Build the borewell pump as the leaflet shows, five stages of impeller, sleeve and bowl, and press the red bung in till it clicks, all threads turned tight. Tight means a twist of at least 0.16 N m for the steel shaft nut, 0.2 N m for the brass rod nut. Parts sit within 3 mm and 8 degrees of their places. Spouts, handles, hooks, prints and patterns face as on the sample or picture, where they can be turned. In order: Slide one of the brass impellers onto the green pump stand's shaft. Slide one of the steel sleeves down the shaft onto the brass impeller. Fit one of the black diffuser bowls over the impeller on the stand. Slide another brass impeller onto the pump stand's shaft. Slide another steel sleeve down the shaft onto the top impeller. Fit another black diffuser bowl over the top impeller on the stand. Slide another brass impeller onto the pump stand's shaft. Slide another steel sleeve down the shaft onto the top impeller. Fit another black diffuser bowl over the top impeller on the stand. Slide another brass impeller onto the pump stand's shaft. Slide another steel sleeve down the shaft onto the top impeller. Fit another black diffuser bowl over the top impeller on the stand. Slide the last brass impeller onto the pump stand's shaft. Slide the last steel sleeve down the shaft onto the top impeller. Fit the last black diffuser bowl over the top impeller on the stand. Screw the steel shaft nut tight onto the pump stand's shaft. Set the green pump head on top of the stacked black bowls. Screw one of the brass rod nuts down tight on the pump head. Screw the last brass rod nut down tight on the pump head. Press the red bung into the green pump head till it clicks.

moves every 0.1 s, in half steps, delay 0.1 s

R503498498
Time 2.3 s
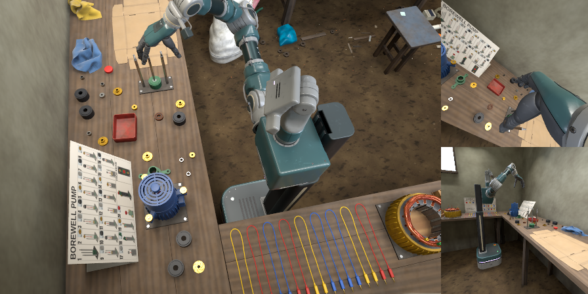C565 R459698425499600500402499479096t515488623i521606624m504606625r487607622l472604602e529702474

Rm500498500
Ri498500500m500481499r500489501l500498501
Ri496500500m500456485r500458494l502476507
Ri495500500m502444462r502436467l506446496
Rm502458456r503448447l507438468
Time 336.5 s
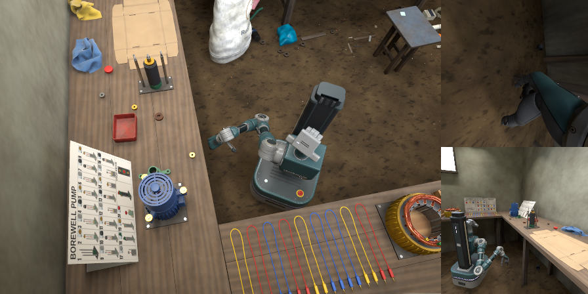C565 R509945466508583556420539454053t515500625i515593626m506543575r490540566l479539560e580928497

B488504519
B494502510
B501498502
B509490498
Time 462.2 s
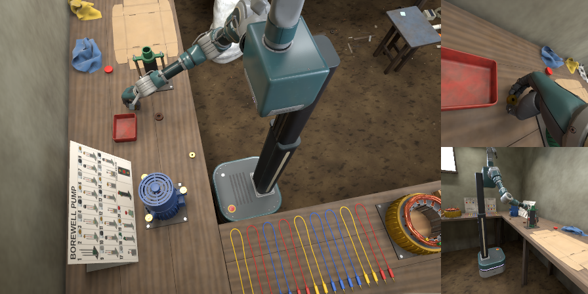C565 R408809448500600500409500541020t515528625i524563626m506563626r490540566l479539559e503733472

Rt500506499i499497499m500498499
Rt501516495i499494497m500495497r500500498l500500498
Rt502523493i498491497m500493496r500500497l501500497
Rt502517495i499492498m500494497
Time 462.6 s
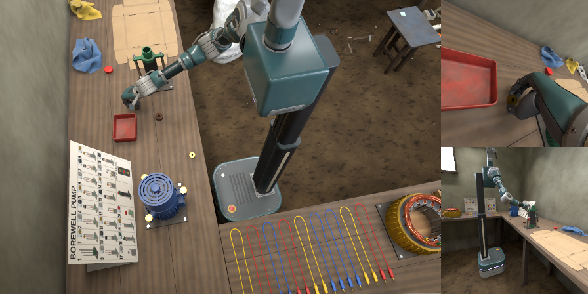C565 R408809448500600500409501541017t515530624i524562625m506562625r490540564l479539558e503733472

Rt501516495i498491497m500492496r500500497l501501497
Ri498490497r500500497
Rt501517495m500491497l500500498
Rr500500497l500500498
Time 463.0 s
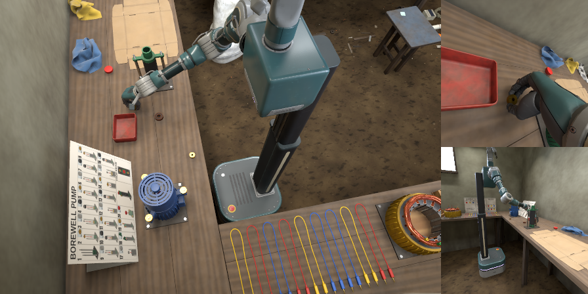C565 R408809448500600500409500541017t515530624i524562625m506562625r490540561l479540555e503733472

Rt501518494l500500498
Ri498490497m500491496r500501497l500501498
Rt502519494l500501498
Rr500501498
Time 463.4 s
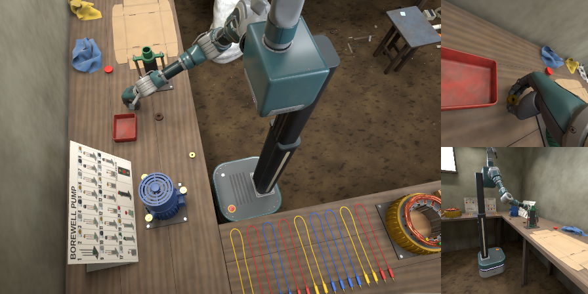C565 R408809448500600500409500541017t515530624i524562626m506562625r490541558l479540552e503733472

Rt502520494i498489497r500501499l500501499
Rt501520493i498489496m500490496r500501499l500501499
R502494499t501521493i498488496
R502490499r499501499
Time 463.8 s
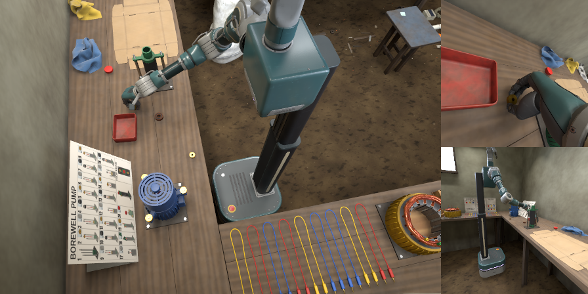C565 R408808448500600500409500541016t515530624i524562626m506562625r490542557l478542551e503733472

R502478499r499501499
R500466500t502522492
R498448504m500489495r500501499
R495432508e494476532
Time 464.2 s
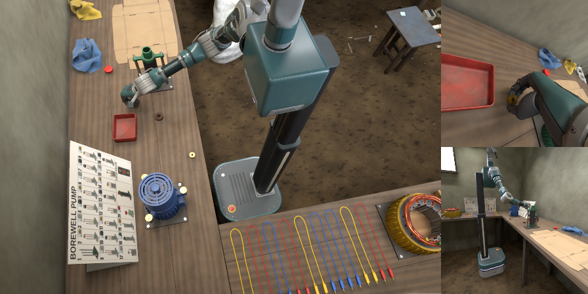C565 R408802448500600500409500541016t515530624i524562626m506562625r490542556l478542551e503732475

R490416515e490468538
R488406519500498500500e489464539
R487400522500496500500e490462541
R492398526500494500500e491458543
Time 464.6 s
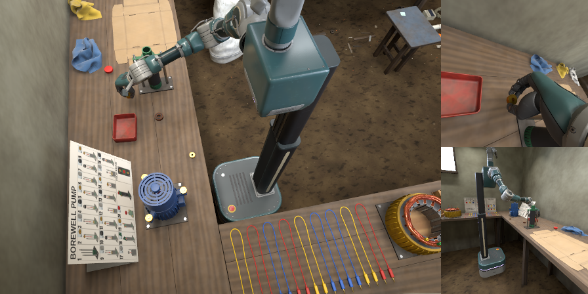C565 R405784452500600500408500540016t515530624i524562626m507562625r490543556l478542551e501725483

R494398529500494500500e493452546
R498398532500492500500
R502402538500492500500
R508406544500492500500
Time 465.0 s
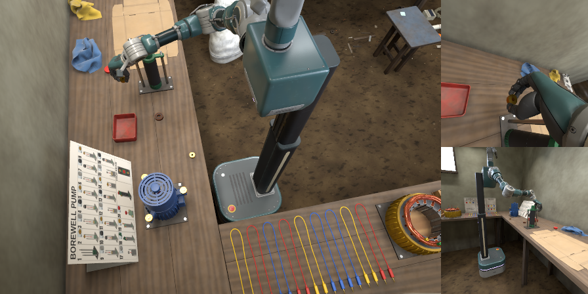C565 R404763459500600500406500535016t515530624i524562626m507562625r490543556l478542551e500715493

R516418553500492500500
R524430560500492500500
R537446569
R545462571500496500500
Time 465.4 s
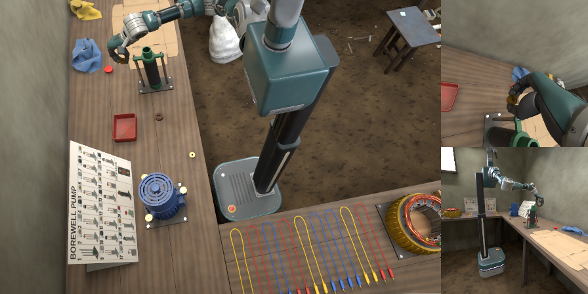C565 R409748472500600500405500530016t515530624i524562626m507562625r490543556l478542551e506700505

R546478561
R541488548e540436532
R530496531e534478514
R521498520e528506504
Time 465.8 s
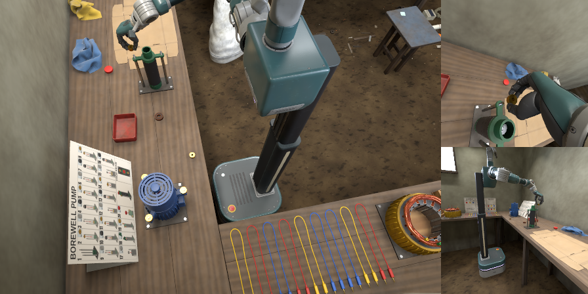C565 R417745483500600500404500529016t515530624i524562626m507562625r490543556l478542551e515687512

R512498509e517510501
Re507506500
hold
hold
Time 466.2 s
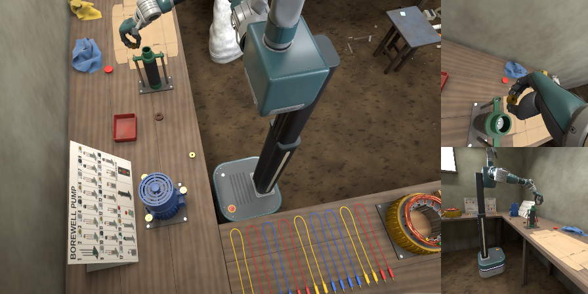C565 R418745484500600500404500529016t515530624i524562626m507562625r490543556l478542551e517689512

hold
R503500498500498500500
hold
R501502495500500500500
R500506488
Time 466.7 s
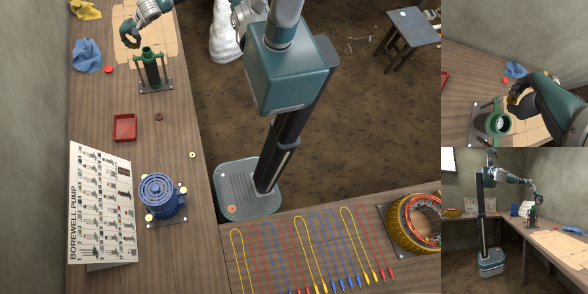C565 R418746484500600500404500528016t515530624i524562626m507562625r490543556l478542551e517689512

R498512480
R497516476
R497518479
R498518485
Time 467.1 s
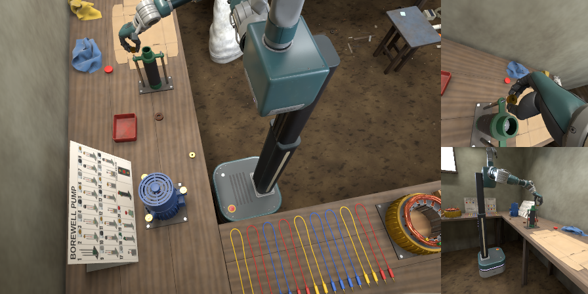C565 R417749480500600500404500528016t515530624i524562626m507562625r490543556l478542551e515691511

R501516490
R504512495
R503508498
hold
